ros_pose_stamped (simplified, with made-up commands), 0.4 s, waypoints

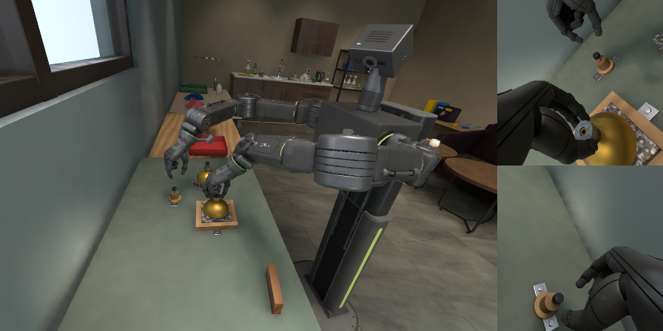R 636 -138 102, 0 1 -100, 87 50 1, 19, tips 12 18 104, 12 61 105, 5 36 63, -8 34 56, -18 33 50. L 519 -17 87, -1 1 -100, -97 23 1, 20, tips 13 -23 104, 20 -56 105, 5 -56 105, -8 -34 53, -17 -33 48. Base. Camera 645 559 512, -32 -83 -46, -95 30 11
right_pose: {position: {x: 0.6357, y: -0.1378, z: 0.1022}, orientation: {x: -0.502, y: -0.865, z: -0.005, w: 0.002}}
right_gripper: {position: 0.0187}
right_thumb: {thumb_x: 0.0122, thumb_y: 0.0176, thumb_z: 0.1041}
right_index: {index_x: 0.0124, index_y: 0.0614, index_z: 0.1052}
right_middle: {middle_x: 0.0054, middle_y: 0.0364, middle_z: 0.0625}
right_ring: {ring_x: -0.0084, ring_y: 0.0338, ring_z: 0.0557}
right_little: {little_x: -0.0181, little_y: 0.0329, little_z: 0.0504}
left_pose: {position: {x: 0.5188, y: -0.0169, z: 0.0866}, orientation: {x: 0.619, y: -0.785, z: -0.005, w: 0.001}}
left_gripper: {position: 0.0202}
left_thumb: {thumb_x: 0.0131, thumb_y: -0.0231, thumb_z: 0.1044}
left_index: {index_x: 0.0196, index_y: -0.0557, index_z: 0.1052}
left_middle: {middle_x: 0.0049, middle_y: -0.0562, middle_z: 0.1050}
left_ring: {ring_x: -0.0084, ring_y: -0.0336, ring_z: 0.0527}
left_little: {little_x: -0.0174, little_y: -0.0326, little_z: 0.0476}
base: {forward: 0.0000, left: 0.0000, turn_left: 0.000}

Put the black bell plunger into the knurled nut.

right_pose: {position: {x: 0.6360, y: -0.1369, z: 0.1020}, orientation: {x: -0.502, y: -0.865, z: -0.004, w: 0.002}}
right_thumb: {thumb_x: 0.0121, thumb_y: 0.0175, thumb_z: 0.1040}
right_index: {index_x: 0.0123, index_y: 0.0614, index_z: 0.1052}
right_middle: {middle_x: 0.0054, middle_y: 0.0365, middle_z: 0.0626}
right_ring: {ring_x: -0.0084, ring_y: 0.0338, ring_z: 0.0558}
right_little: {little_x: -0.0179, little_y: 0.0329, little_z: 0.0505}
left_pose: {position: {x: 0.5194, y: -0.0158, z: 0.0860}, orientation: {x: 0.197, y: -0.980, z: -0.002, w: -0.001}}
left_gripper: {position: 0.0042}
left_thumb: {thumb_x: 0.0134, thumb_y: -0.0356, thumb_z: 0.1004}
left_index: {index_x: 0.0187, index_y: -0.0494, index_z: 0.1031}
left_middle: {middle_x: 0.0048, middle_y: -0.0487, middle_z: 0.1028}
left_ring: {ring_x: -0.0084, ring_y: -0.0336, ring_z: 0.0499}
left_little: {little_x: -0.0172, little_y: -0.0326, little_z: 0.0449}
base: {forward: 0.0001, left: 0.0000, turn_left: 0.000}
